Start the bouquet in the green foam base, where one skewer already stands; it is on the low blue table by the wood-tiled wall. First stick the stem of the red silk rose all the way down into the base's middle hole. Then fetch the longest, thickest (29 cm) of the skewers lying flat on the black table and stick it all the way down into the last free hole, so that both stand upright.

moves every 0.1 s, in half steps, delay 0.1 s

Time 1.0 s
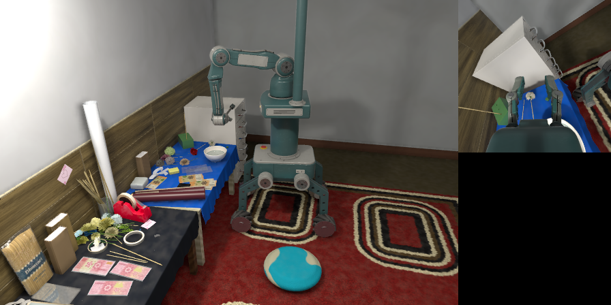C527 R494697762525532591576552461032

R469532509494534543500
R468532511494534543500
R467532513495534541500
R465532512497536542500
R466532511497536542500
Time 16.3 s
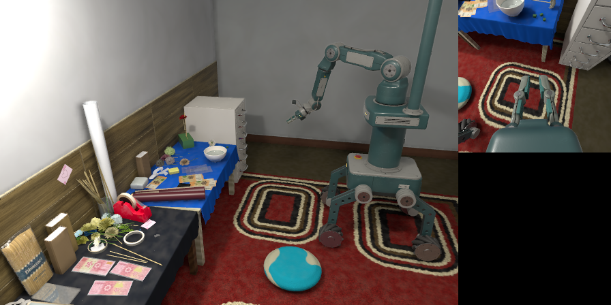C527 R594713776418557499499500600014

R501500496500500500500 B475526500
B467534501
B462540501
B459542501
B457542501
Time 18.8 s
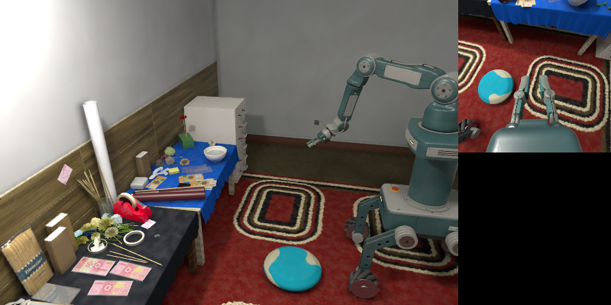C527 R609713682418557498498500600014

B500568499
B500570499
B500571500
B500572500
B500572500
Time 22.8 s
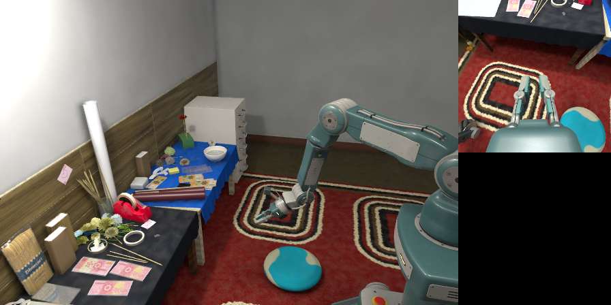C527 R525713519418557499499500600014

B541502501
B548501501
B554500501
B558500501
B562500501
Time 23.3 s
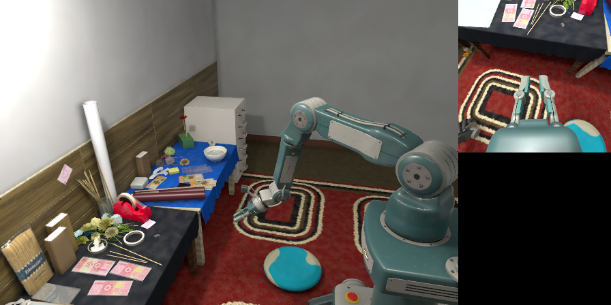C527 R501713524418557499499500600014

B565500502
B568500502
B569500502
B568500502
B566500501
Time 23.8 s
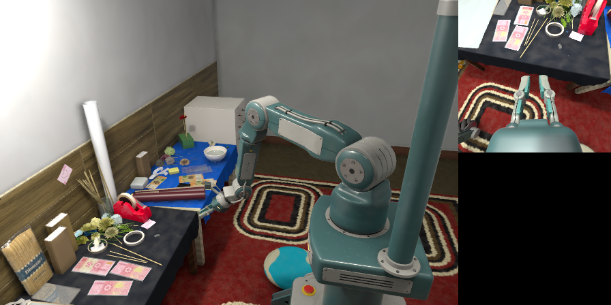C527 R465713532418557498498500600014

B564500501
B560500502
B555500502
B549500501
B543500501
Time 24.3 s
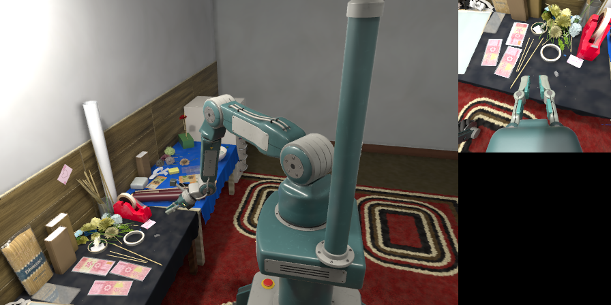C527 R431713540418557498497500600014

B536500501
B527500500
B519500500
B510500500
hold
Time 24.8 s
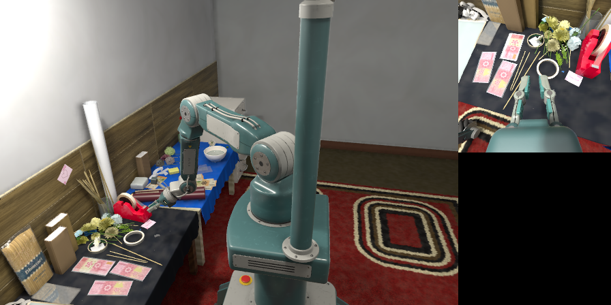C527 R413713544418557498497500600014

hold
hold
hold
R502506494504492495513
R504512489511482489500
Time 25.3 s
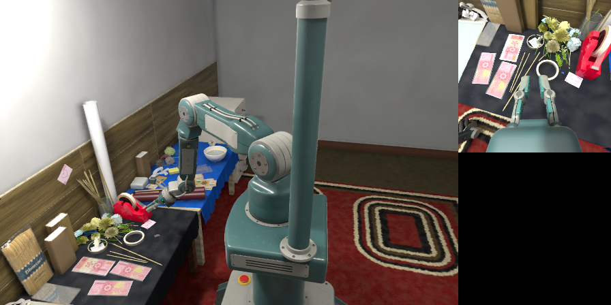C527 R413713544418557498497500600014

R506518485517472483500
R507522481521464478500
R508524479524460477500
R507524481526458478500
R508524479527458478500
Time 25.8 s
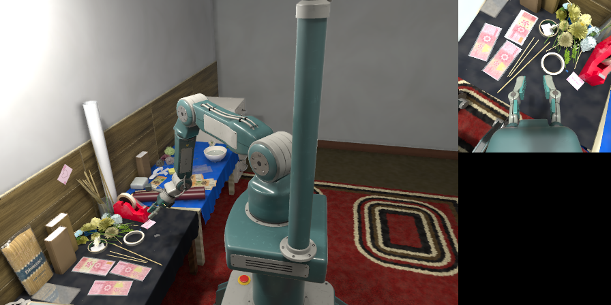C527 R414718540431571487468487594027

R508524479527458478500
R507522481529458479500
R508524479529456479500
R510524480531456482500
R510524480531454482500
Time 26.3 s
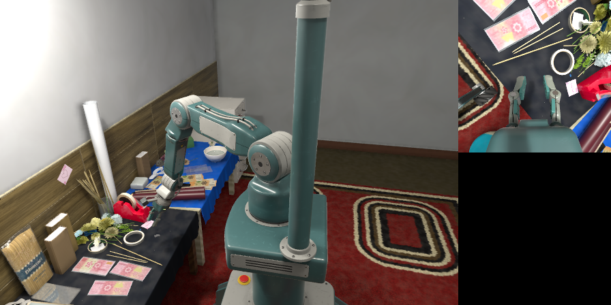C527 R416724535454587484430475567027

R510524480532452482500
R507526481532452482500
R508526479532452484500
R508524479533448487500
R509526478533446487500
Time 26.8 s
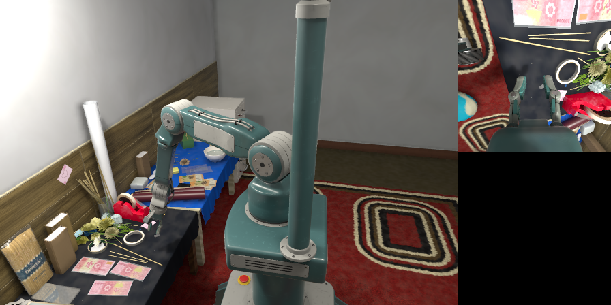C527 R418731530473596496405475520027

R508526479532448489500
R508518486522462493500
R505510491512478496500
R505508493509484499500
R505508493507486498500
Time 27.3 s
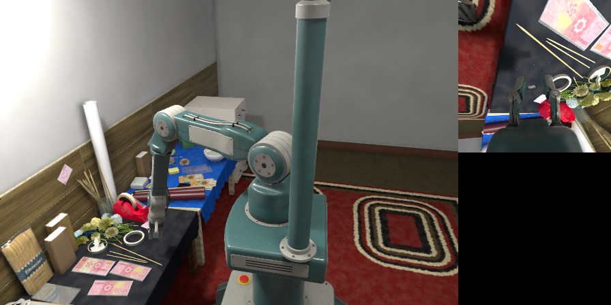C527 R419736526480598510404483476027

R505508493507486498500
R505508493507486498500
R505508493507486498500
R505508493507484498500
R506516489513470501500
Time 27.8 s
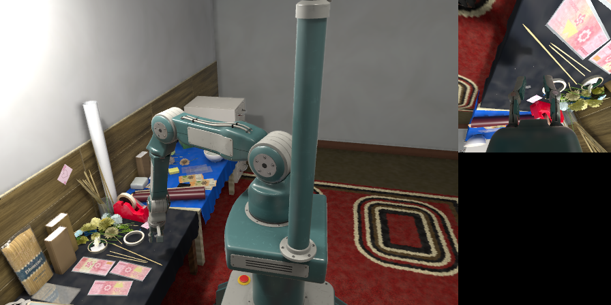C527 R420738524481597514409487462027

R507526481522450500500
R507530475525438503500
R507532475524436505500
R507528477519448507500
R505520482512462507500
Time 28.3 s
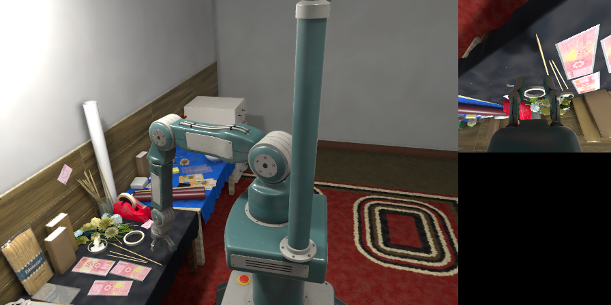C527 R421744519471593521436497423027

R502512490505478504500
hold
R503502499500498500500
hold
R500500500500500500485
